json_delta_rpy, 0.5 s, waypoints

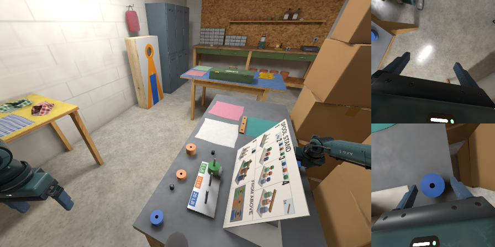R 546 -576 842, 34 -17 -93, -44 -90 0, 83. L 324 373 994, 0 0 -100, 0 100 0, 110. Base. Head -3 35. Camera 117 -4 1411, 81 -4 -58, -5 -100 0

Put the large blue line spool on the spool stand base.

{"right": {"position": {"x": 1.6, "y": -1.4, "z": -15.2}, "rotation": {"roll": -0.1, "pitch": -0.1, "yaw": 0.1}}, "left": {"position": {"x": 0.0, "y": -0.2, "z": 0.2}}}
